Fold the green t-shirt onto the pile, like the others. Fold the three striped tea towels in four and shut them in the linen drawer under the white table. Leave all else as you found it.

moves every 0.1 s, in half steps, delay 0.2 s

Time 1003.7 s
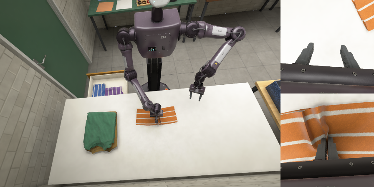C564 R514805333500600497400500498004e464725401 L596765358501591460412520543060e648669432

Re492472460
Re492470460
Re494470462
Re496470465
R500500503e499468465
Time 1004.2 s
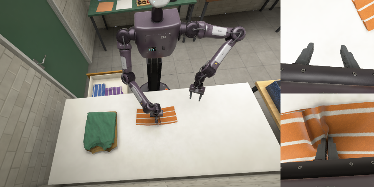C564 R514805333500600497400500498004e460718391 L596765358501591460412520543060e648669432

Re499466465
Re502466468
Re502458462
R496488501499500496500e486472477
R497470506497500489500e463490494
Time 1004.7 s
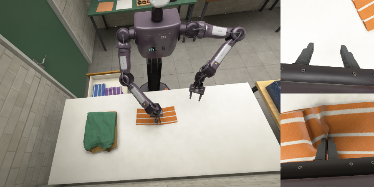C564 R514805333500600496400500498004e459710382 L596765359501591460412520543060e648669432

R498456507497498486500
R498448507499498484500
R500446503498500483500
R501448501496500484500
R500446500498498483500
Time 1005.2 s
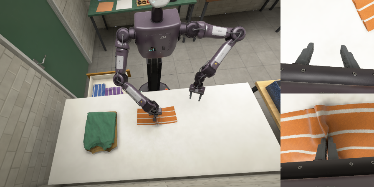C564 R514795334512599495401511497004e448707380 L596765359501591460412520543060e648668433

R500442500499498479500
R499440501501500475500
R497442503501502475500
R497440500499500476500
R499438499499500476500e463488511
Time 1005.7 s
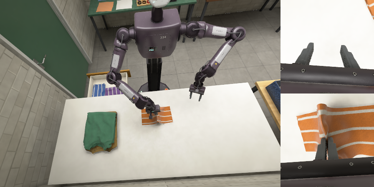C564 R514779334530595493405530497004e435705384 L596765358501592460412520543060e648668433

R497438500501500475500e463488513
R496438501501500472500e463492519
R494436503501500472500
R493434501499500473500
R494436503501502472500
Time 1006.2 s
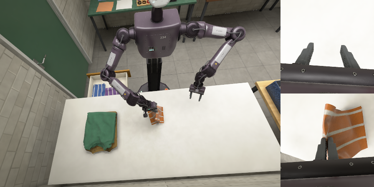C564 R514762334552585493415552497004e424703389 L596765358501592460412520543060e648668433

R494436503501502472500
R496454501500500480500
hold
hold
R500500503
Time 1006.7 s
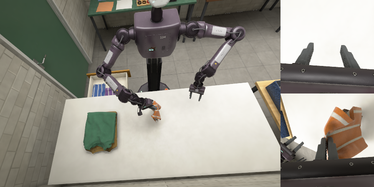C564 R512747334569572492428569498004e416701395 L596765359501591460412520543060e648668433

hold
R497498503499500499500
hold
hold
hold
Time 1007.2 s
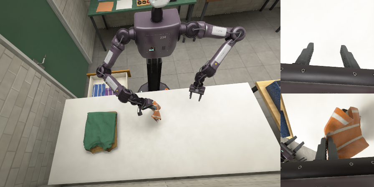C564 R513747334569572492428569498004e416701395 L596765358501591460412520543060e648669433

hold
B497497500
B491492500
B485487500
B479481500
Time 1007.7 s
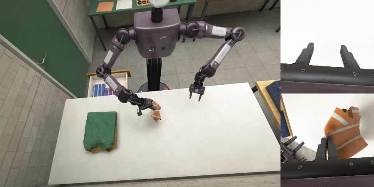C564 R512747334569572492428569498004e415701395 L596765359501592460412519543060e647669433

B474476500
B469471500
B464467499
B460464499
B456461500
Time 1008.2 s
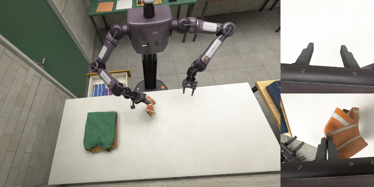C564 R498747348569572492428569498004e403701408 L582765373501592460412520543060e636668445

B453458500
B451456500
B450455500
B450454499
B449454499
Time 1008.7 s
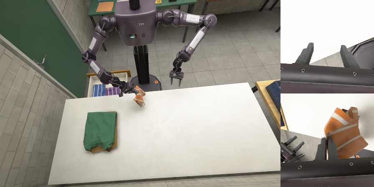C564 R477747370569572492428569498004e380701432 L560765395501591460412520543060e612668469

B450454500
B451455500
B454458500
B456461500
B459463500
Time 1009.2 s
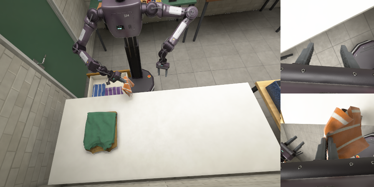C564 R447747400569571492428570498004e353701459 L531765425501591460412520543060e586669496

B464467499
B469471499
B473476500
B478481500
B485486500
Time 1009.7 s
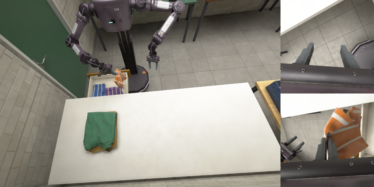C564 R428747420570571492428570498004e333702480 L511765445501591460412520543060e565669517

B491491500
hold
hold
hold
hold
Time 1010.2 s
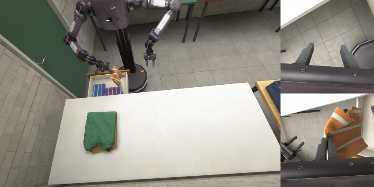C564 R422747426570571492428570498004e326702488 L505765450501591460412520543060e558669524

hold
hold
hold
hold
hold
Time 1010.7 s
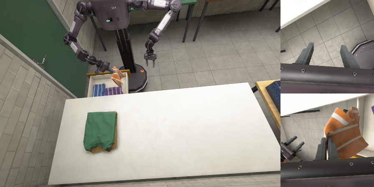C564 R423747426569572492428570498004e326701488 L506765451501591460412520543060e558668524

hold
hold
R498504504e503506497 L498504504e500510497
R497518503e503520497 L498518504e500524497
R497536503e503536497 L499536501e499538496
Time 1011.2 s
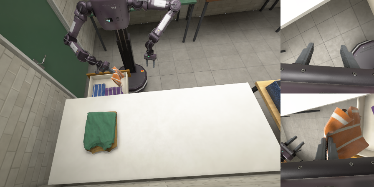C564 R423747426569572492428569498004e326701488 L506765450501592460412520543060e558669524

R499546501e504544499 L499546501e499546496
R500548500e504544499 L499548501e499548496
R499542501e503542497 L499544501e499546496
R498538504e501542499 L500540503e500544497
R498532504e502538496 L498532504e500540500
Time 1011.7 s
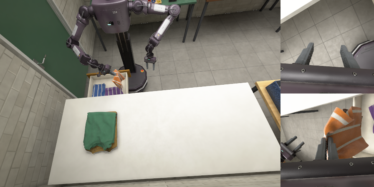C564 R423759426569572492428569498004e326711488 L506777450501592460412520543060e558678524

R499516501e502528496 L498516504e500530500
R499502501
L499498501
hold
hold
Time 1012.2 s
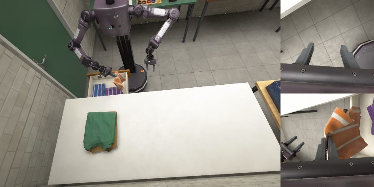C564 R423764426569572492428570498004e326719488 L506782450501591460412520543060e558686524

hold
hold
hold
hold
hold
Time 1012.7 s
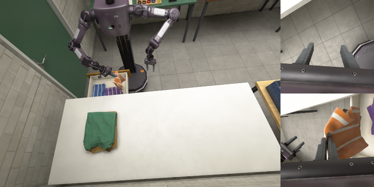C564 R423765426569572492428569498004e326719488 L506783450501591460412520543060e558686524

hold
hold
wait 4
R475512529497500506500
R451526558497500511500
R442530570495500513500
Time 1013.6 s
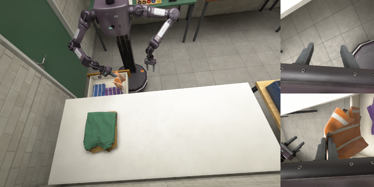C564 R423765426569572492428569498004e326719488 L506783450501591460412520543060e558686524

R449530568495500513500
R470538562498500510500
R492546555498500507500
R502548554500500506500
R506546552500500506500
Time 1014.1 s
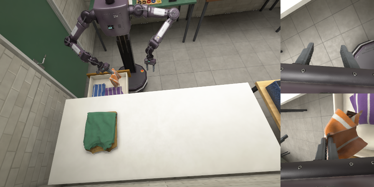C564 R411774443561579489421561496004e315716501 L506782451501591460412520543060e558686524

R520530536500500506500
R535514519
R542506509500498503500
R544506508501498504500
R544506511
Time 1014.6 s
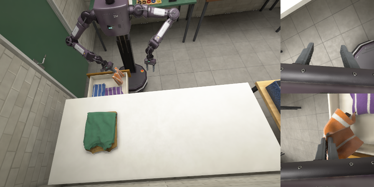C564 R415784453557582489418557496004e316720505 L506783451501591460412520543060e558686524

R538504511501500501500
R523502506
hold
hold
R497498503
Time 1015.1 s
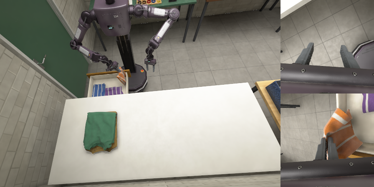C564 R426785455555583490416555496004e324726501 L506783450501591460412520543060e558686524

hold
R500502503
R500512503500498503500
R500520506501498504500e510502487
R501522504503500506500
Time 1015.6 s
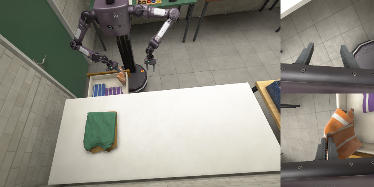C564 R426786455555583490416555496004e324726501 L506783450501591460412520543060e558686524

R496520504501500504500
R479518504501498504500
R463516502503498503500
R460514502504498502500
R460516502504498502500
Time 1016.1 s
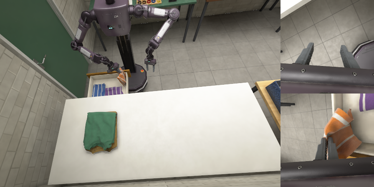C564 R425791456551586493414551496004e325727500 L506783450501592460412520543060e558686524

R456520500504496502500
R453520500
R452520502503498500500
R453520500504498502500
R459520501
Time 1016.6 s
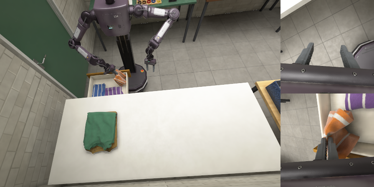C564 R413797456550586497414550495004e320724503 L506783450501592460412520543060e558686524

R463522499503498500500
R466522499503498500500
R466522499
R465522501503498500500
R466522499
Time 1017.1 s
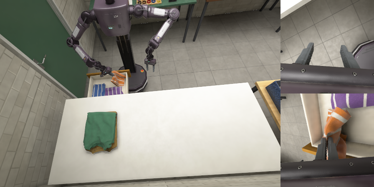C564 R402803455550587501413550495004e317721505 L506783450501591460412520543060e558686524

R469524499
R470528501501500501500
R470528501503498500500
R470528501503498500500
R469528499503498500500
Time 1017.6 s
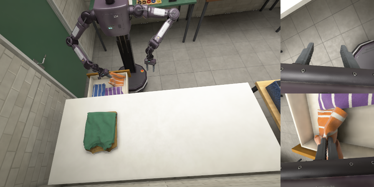C564 R394809455550587503413550495004e316720506 L506783450501591460412520543060e558686524

R473524501
R486512503501500501500
hold
hold
R500498500
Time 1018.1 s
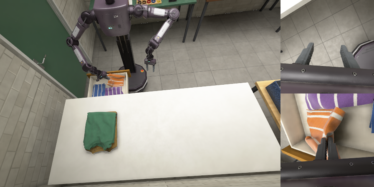C564 R386817455550587506413550496004e316721506 L506783450501592460412520543060e558686524

hold
hold
hold
R517474498496502498500
R534450492494502497500
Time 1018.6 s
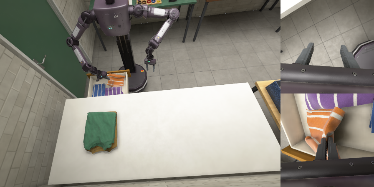C564 R386817454549587506413549496004e316721505 L506783450501592460412520543060e558686524

R541442491494502497500
R543442490493504498500e496490493
R541442491493504498500
R543442490494504497500
R553438486494504494500
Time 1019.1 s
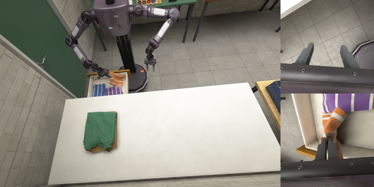C564 R396803452551586500414551495004e315719505 L506783450501591460412520543060e558686524

R564434480494504494500
R567432477493502496500
R567436477493502496500
R560462487497502497500
R552488494
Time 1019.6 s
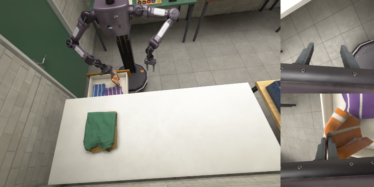C564 R412786446554584493416554495004e318720501 L506783450501592460412520543060e558686524

R548500498
R544502500
R525500501
R507498502
hold
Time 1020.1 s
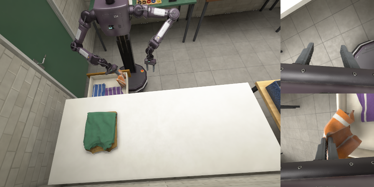C564 R426783444555583493416555495004e327725493 L506783450501592460412520543060e558686524

hold
R497510503
R498522504500500503500
R501526504500502506500
R498526504
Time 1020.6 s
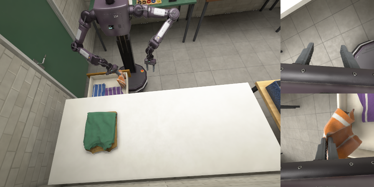C564 R426785444554584492416554495004e328726493 L506783450501591460412520543060e558686524

R482522504500500503500
R465518504503498503500
R459518503503498503500
R459518503504498502500e484486501
R456518503504498502500
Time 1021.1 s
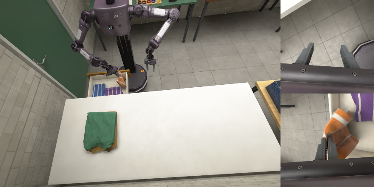C564 R422791445551586494414551496004e328727495 L506783450501591460412520543060e558686524

R455520505504498502500
R453522506503498500500
R452522505503498500500
R456522506503498500500
R463522508503498500500
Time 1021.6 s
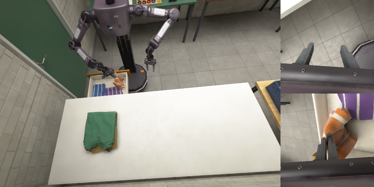C564 R410797446550586498414550496004e323723497 L506783450501591460412520543060e558686524

R467522506503498500500
R466520505503498500500
R465522506503498500500
R465522506
R467524506503498500500
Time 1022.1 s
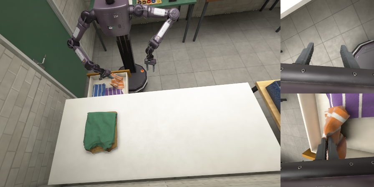C564 R400804447550586501414550496004e319722500 L506783450501592460412520543060e558686524

R469526505
R470528506501498501500
R469528508503498503500
R470528506503500500500
R472526505503500500500
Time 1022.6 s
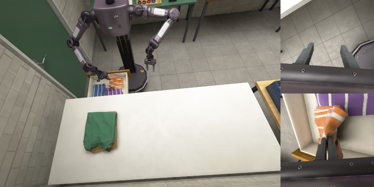C564 R392811448550586504414550495004e318721502 L506783450501591460412520543060e558686524

R482514504
R494502503
hold
hold
hold
hold
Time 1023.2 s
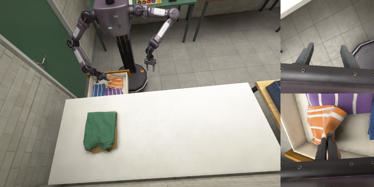C564 R386816449550587506413550496004e318721502 L506783450501591460412520543060e558686524

R500500500
hold
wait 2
R491512503500498497500
R480526502
R476530504500500497500
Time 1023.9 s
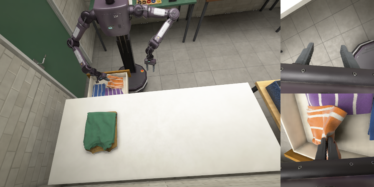C564 R386816449550586506414550496004e318722502 L506783450501591460412520543060e558686524

R476530504501500499500
R479530504503498497500
R479530504
R477530502500500497500
R479530501502500496500
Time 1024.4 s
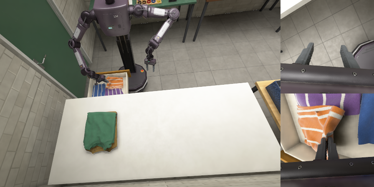C564 R380825449552585508415553496004e321724501 L506783450501591460412520543060e558686524

R479530501502498496500
R482528501502498496500
R483524502
R487518501500500497500
R490516501
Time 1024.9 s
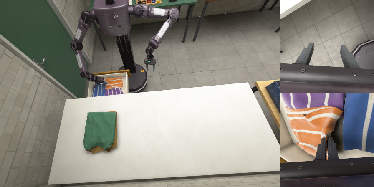C564 R374834449556583510417556496004e325726498 L506783450501591460412520543060e558686524

R491514503
R493508501500500500500
hold
hold
hold
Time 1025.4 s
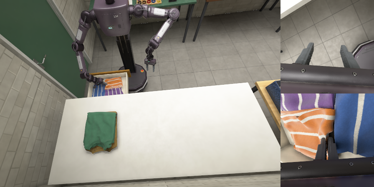C564 R372837449557582510418557496004e328728496 L506783450501591460412520543060e558686524

R497498503500500500515
R494498503
R493498501
R491498503499500499516
R482490501
R472482499
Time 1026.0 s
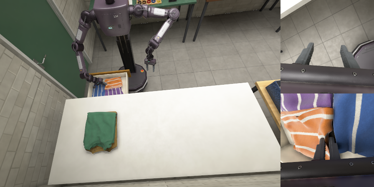C564 R371837449557582510418557496016e328728496 L506783450501591460412520543060e558686524

R466478499
R470476501500500500506
R482460504497502506500
R494444508493504513505e443464541
R498438510493504515500
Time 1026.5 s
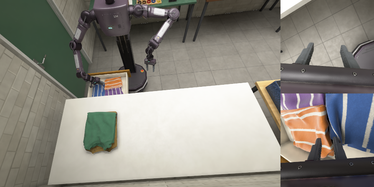C564 R364833449557582509418558496026e324725497 L506783450501591460412520543060e558686524

R504438510493504515505
R515436513490506515500
R525436518487506515505
R532436519486504517500
R534434521486504517505
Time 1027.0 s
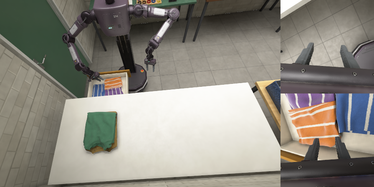C564 R364816451545589501411545496036e310713509 L506783451501592460412520543060e558686524

R534434521487504515500
R532436519487504515505
R531436520486504517500
R529440519487504515500
R518462510493502510500
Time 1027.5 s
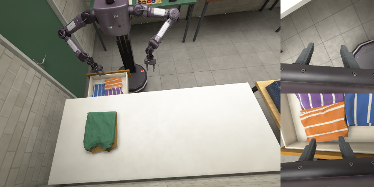C564 R374797457528595485404527495051e304704515 L506783450501591460412520543060e558686524

R506488506
hold
hold
hold
hold
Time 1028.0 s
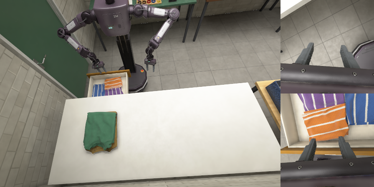C564 R377790459522596480402521495051e303703515 L506783450501592460412520543060e558686524

hold
R500500503
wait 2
R501508533493500507492
R503516564483502514500
R504518579480502517500
R503516575480502517492
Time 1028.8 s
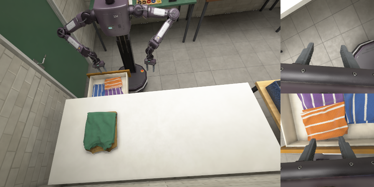C564 R377791461520596478402519494051e303702516 L506783450501592460412520543060e558686524

R502512559484502512500
R500510544490502510492
R502508537490502507500
R501510535489502508492
R498522532486502505500
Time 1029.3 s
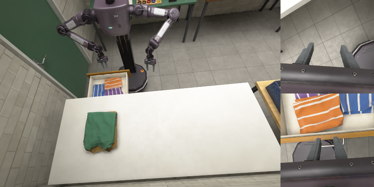C564 R379796480506593463400504494027e301699524 L506783451501592460412520543060e558686524

R495534527482500501492e520548512
R495542524480500500500
R497546523477500500496
R498550518477500500500
R498552504480500500497
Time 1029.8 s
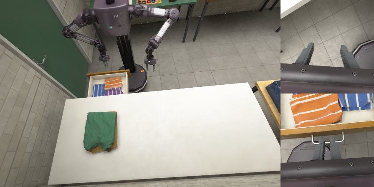C564 R378804488503586450400501495005e305710528 L506783451501591460412520543060e558686524

R500556494486500500500
R502556490486502500500
R502542493489502500500
R500518500496500498500
R499504501
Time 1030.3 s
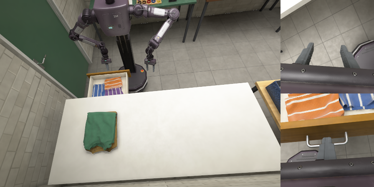C564 R378819488503577436400500495000e313723533 L506783450501592460412520543060e558686524

hold
hold
hold
R500500492
R500502483499500501500
R499502479
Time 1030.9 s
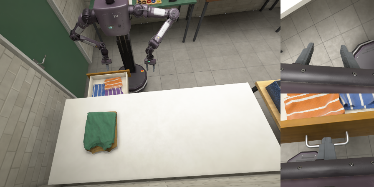C564 R378821488504577436400500495000e314724533 L506783450501591460412520543060e558686524

R499502476497500500500
R499500470494500500500e502504484
R501500466
R501500460494500500500
R501498455494500500500
